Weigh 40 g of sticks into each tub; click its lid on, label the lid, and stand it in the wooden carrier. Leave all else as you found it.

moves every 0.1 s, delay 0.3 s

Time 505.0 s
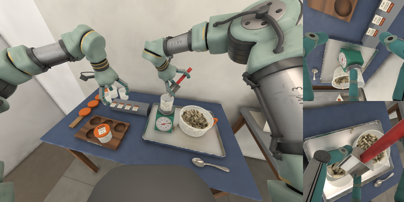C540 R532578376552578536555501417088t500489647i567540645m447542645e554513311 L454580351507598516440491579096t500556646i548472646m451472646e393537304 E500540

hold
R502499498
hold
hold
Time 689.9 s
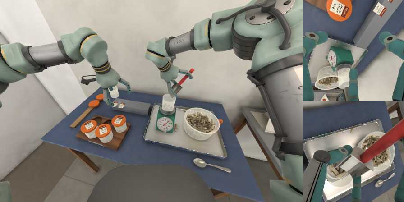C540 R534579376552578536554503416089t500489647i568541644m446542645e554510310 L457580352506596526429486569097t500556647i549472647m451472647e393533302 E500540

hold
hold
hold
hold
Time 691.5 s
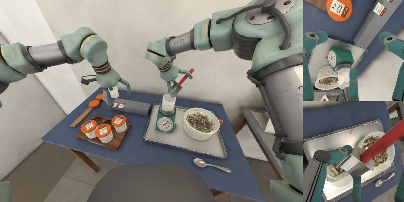C540 R534579376552578536554503416089t500489647i568541644m446542645e554510310 L457580352506596526429486569097t500556647i549472647m451472647e393533302 E500540

hold
hold
hold
hold
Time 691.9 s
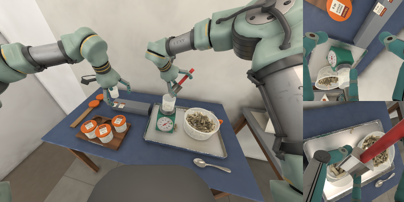C540 R534579376552578536554503416089t500489647i568541644m446542645e554510310 L457580352506596526429486569097t500556647i549472647m451472647e393533302 E500540

hold
hold
hold
hold
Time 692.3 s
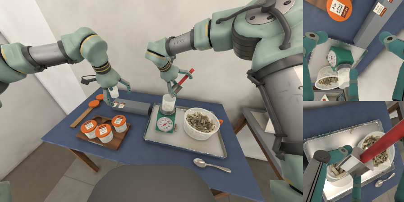C540 R534579376552578536554503416089t500489647i568541644m446542645e554510310 L457580352506596526429486569097t500556647i549472647m451472647e393533302 E500540

hold
hold
hold
hold
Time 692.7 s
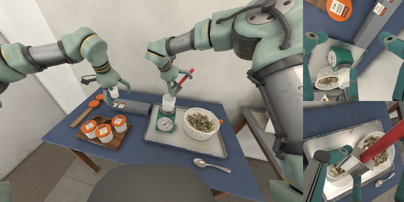C540 R534579376552578536554503416089t500489647i568541644m446542645e554510310 L457580352506596526429486569097t500556647i549472647m451472647e393533302 E500540

hold
hold
hold
hold
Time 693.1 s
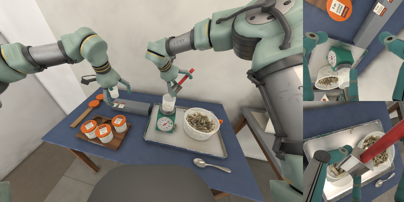C540 R534579376552578536554503416089t500489647i568541644m446542645e554510310 L457580352506596526429486569097t500556647i549472647m451472647e393533302 E500540

hold
hold
hold
hold
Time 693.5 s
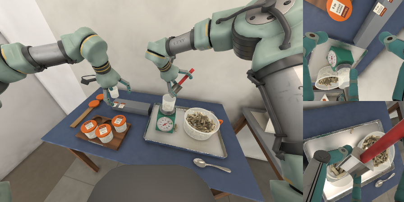C540 R534579376552578536554503416089t500489647i568541644m446542645e554510310 L457580352506596526429486569097t500556647i549472647m451472647e393533302 E500540

hold
hold
hold
hold
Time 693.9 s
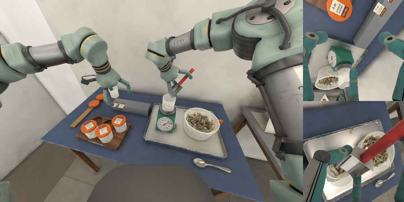C540 R534579376552578536554503416089t500489647i568541644m446542645e554510310 L457580352506596526429486569097t500556647i549472647m451472647e393533302 E500540

hold
hold
hold
hold
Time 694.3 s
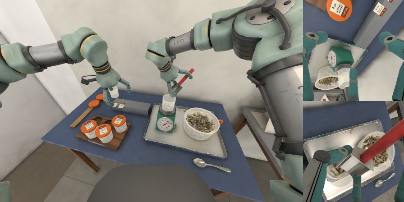C540 R534579376552578536554503416089t500489647i568541644m446542645e554510310 L457580352506596526429486569097t500556647i549472647m451472647e393533302 E500540

hold
hold
hold
hold
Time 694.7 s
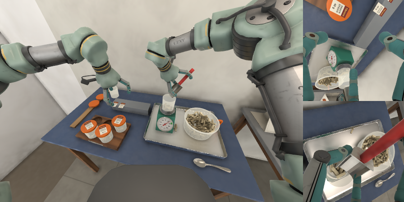C540 R534579376552578536554503416089t500489647i568541644m446542645e554510310 L457580352506596526429486569097t500556647i549472647m451472647e393533302 E500540

hold
hold
hold
hold
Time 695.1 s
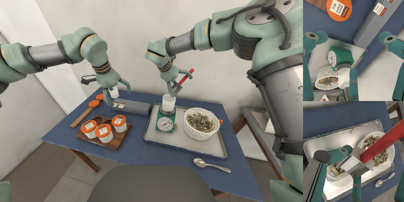C540 R534579376552578536554503416089t500489647i568541644m446542645e554510310 L457580352506596526429486569097t500556647i549472647m451472647e393533302 E500540

hold
hold
hold
hold
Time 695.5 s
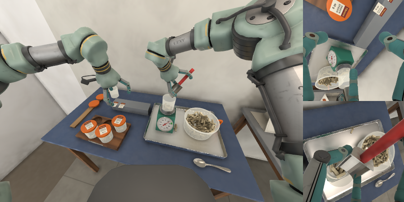C540 R534579376552578536554503416089t500489647i568541644m446542645e554510310 L457580352506596526429486569097t500556647i549472647m451472647e393533302 E500540

hold
hold
hold
hold
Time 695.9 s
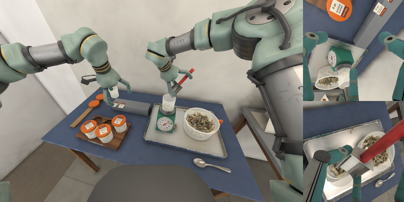C540 R534579376552578536554503416089t500489647i568541644m446542645e554510310 L457580352506596526429486569097t500556647i549472647m451472647e393533302 E500540

hold
hold
hold
hold
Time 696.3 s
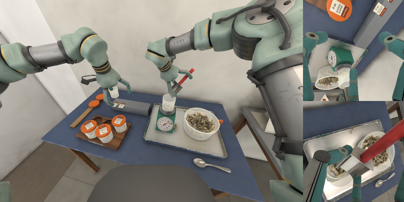C540 R534579376552578536554503416089t500489647i568541644m446542645e554510310 L457580352506596526429486569097t500556647i549472647m451472647e393533302 E500540

hold
hold
hold
R504484498
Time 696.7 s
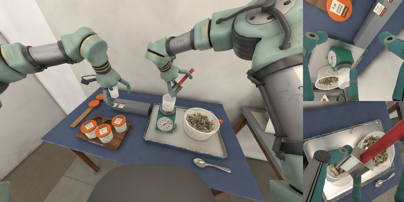C540 R534579376552578536554503416089t500489647i568541644m446542645e554510310 L457580352506596526429486569097t500556647i549472647m451472647e393533302 E500540

R510472497
R529478493500502500500
R550498488500504499500e542500497
R565520485500505498500e555511501
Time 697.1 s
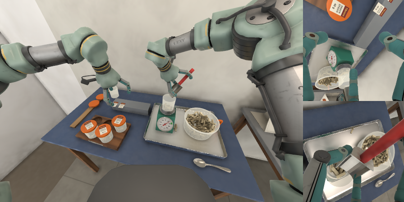C540 R534578376552578535554502416089t500489647i568541644m446542645e554510310 L457580352506596526429486569097t500556647i549472647m451472647e393533302 E500540

R569531484500505498500e561520503
R568535484500505498500e558524501
R567536484500505498500
R566535484501505498500e555528495
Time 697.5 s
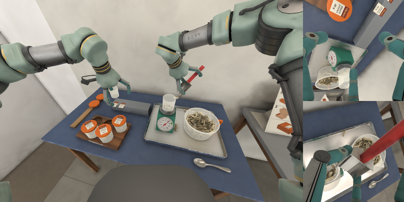C540 R548575373554577534551502414089t500489647i568541644m446542645e566507307 L457580352506596526429486569097t500556647i549472647m451472647e393533303 E500540

R566535483501505498500e554530492
R566535483501505498500
R566535484500505498500
R559531486500504498500
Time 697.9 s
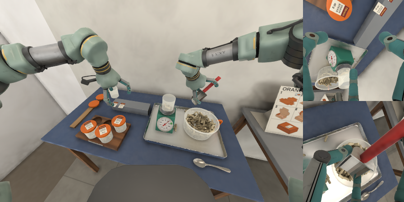C540 R570588368557576531546501411089t500489647i568541644m446542645e586515306 L457581352506596526429486569097t500556647i549472647m451472647e392533302 E500540

R548529488500503499500
R524532491
R502539493
R486545494
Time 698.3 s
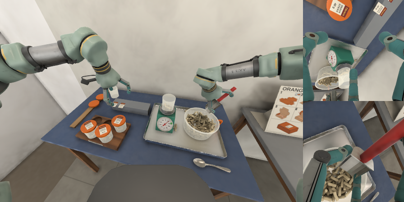C540 R593600363560575528541501409089t500489647i568541644m446542645e602524302 L456580352506596526429486569097t500556647i549472647m451472647e392533302 E500540

R481544495500500499500
R479537494501500495500
R479529493502500492500
R483524493501500496500
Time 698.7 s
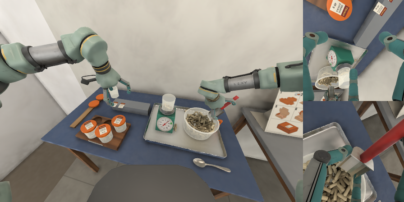C540 R598613361561575527540501408089t500489647i568541644m446542645e605532303 L456580352506596526429486569097t500556647i549472647m451472647e392533302 E500540

R489523493500500504500
R491522494499500508500
R489520494499500507500
R483514493
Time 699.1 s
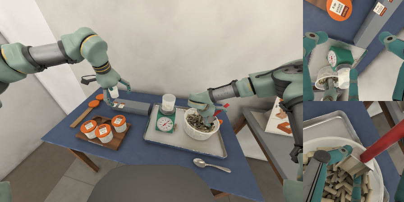C540 R591624359565570528540500408089t500489647i568541644m446542645e598539311 L457580352506596526429486569097t500556647i549472647m451472647e392533302 E500540

R478507493499500502500
R476503493499500504500
R476502494498500507500
R478502494498500510500
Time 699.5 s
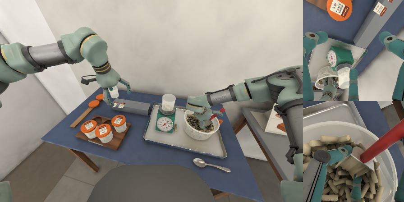C540 R587631358560575527540502408089t500489647i568541644m447542645e598543312 L456580352506596526429486569097t500556647i549472647m451472647e392533302 E500540

R480502494498500511500
R480501494498500511500
R480499494498500511500
R481495495497500512500
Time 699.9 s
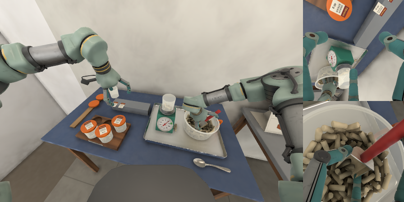C540 R580632356555579526539503408089t500489647i568541644m447542645e597544312 L457580352506596526429486569097t500556647i549472647m451472647e392533302 E500540

R485491496498500512500
R489487497498500513500
R493484498498500513500
R496482498498500514500
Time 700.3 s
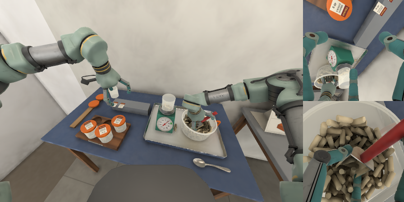C540 R573632354545586524539505408089t500489647i568541644m447542645e600545311 L456580352506596526429486569097t500556647i549472647m451472647e392533302 E500540

R499482499497500514500
R504481500497501516500
R507481501496501519500
R512480501496501523500
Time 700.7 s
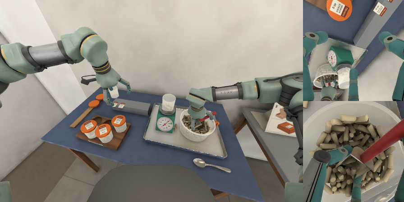C540 R570629354532592522538508408089t500489647i568541644m447542645e606545307 L457580352506596526429486569097t500556647i549472647m451472647e392533302 E500540

R516481502495500526500
R521481503495500528500
R524481504495500528500
R519477505495501526500
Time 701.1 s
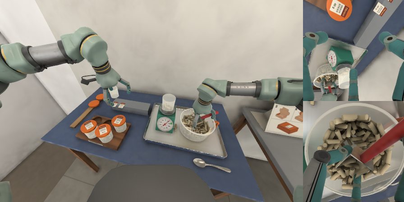C540 R571623354512598517535512407089t500489647i568541644m446542645e616545299 L457580352506596526429486569097t500556647i549472647m451472647e392533302 E500540

R512472505496501523500
R505468505496501521500
R502469505497501519500
R501477503498501514500
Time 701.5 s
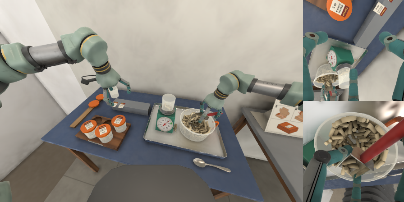C540 R577617356480597511530517406089t500489647i568541644m446542645e626550289 L456580352506596526429486569097t500556647i549472647m451472647e392533302 E500540

R500487501
hold
hold
hold
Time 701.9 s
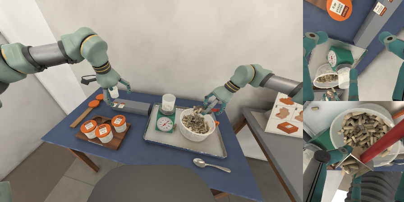C540 R578607358458591508525520405089t500489647i568541644m446542645e628551286 L456580352506596526429486569097t500556647i549472647m451472647e392533302 E500540

hold
hold
R498498499
R497497499
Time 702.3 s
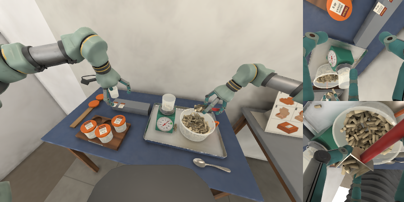C540 R578606358456590508524520405089t500489647i568541644m446542645e628551286 L456580352506596526429486569097t500556647i549472647m451472647e392533302 E500540

hold
hold
hold
hold
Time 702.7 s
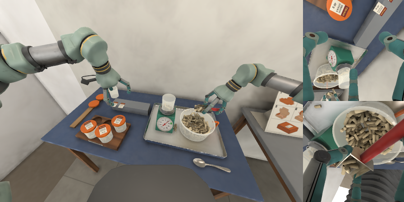C540 R578606358456590508524520405089t500489647i568541644m446542645e628551286 L456580352506596526429486569097t500556647i549472647m451472647e392533302 E500540

hold
hold
hold
hold
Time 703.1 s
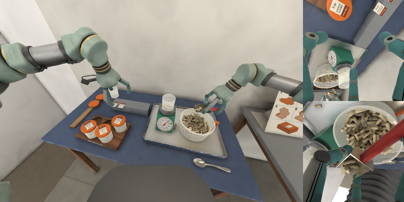C540 R578606358456590508524520405089t500489647i568541644m446542645e628551286 L456580352506596526429486569097t500556647i549472647m451472647e392533302 E500540

hold
hold
hold
hold
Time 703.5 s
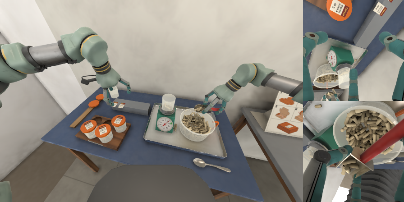C540 R578606358456590508524520405089t500489647i568541644m446542645e628551286 L456580352506596526429486569097t500556647i549472647m451472647e392533302 E500540

hold
hold
hold
hold
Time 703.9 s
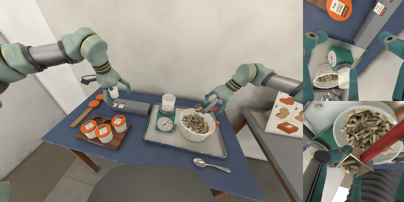C540 R578606358456590508524520405089t500489647i568541644m446542645e628551286 L456580352506596526429486569097t500556647i549472647m451472647e392533302 E500540

hold
hold
hold
hold
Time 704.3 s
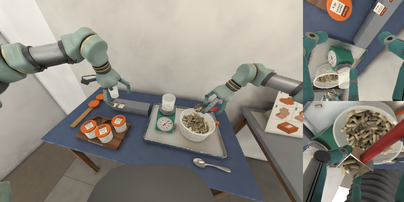C540 R578606358456590508524520405089t500489647i568541644m446542645e628551286 L456580352506596526429486569097t500556647i549472647m451472647e392533302 E500540

hold
hold
hold
hold
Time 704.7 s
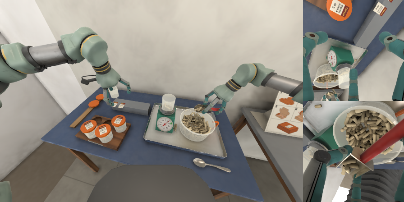C540 R578606358456590508524520405089t500489647i568541644m446542645e628551286 L456580352506596526429486569097t500556647i549472647m451472647e392533302 E500540

hold
hold
hold
hold
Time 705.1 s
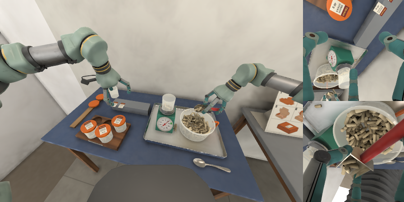C540 R578606358456590508524520405089t500489647i568541644m446542645e628551286 L456580352506596526429486569097t500556647i549472647m451472647e392533302 E500540

hold
hold
hold
hold
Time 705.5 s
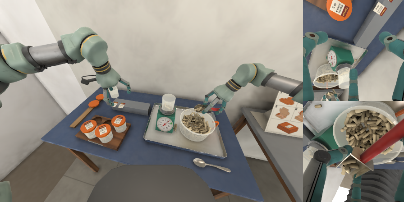C540 R578606358456590508524520405089t500489647i568541644m446542645e628551286 L456580352506596526429486569097t500556647i549472647m451472647e392533302 E500540

hold
hold
hold
hold
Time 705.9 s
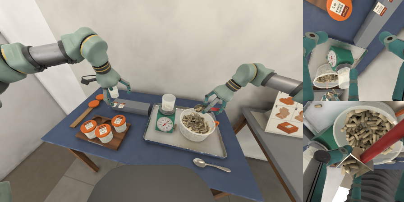C540 R578606358456590508524520405089t500489647i568541644m446542645e628551286 L456580352506596526429486569097t500556647i549472647m451472647e392533302 E500540

hold
hold
R494489502
R486479506
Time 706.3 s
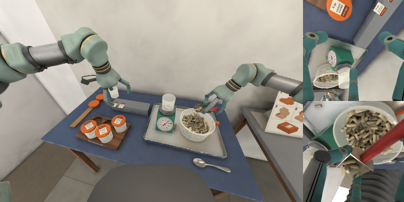C540 R578606358456590508524520405089t500489647i568541644m446542645e628551286 L456580352506596526429486569097t500556647i549472647m451472647e392533302 E500540

R473471514500498499500
R463470519500496499500
R456471524500495499500
R453472525500495500500
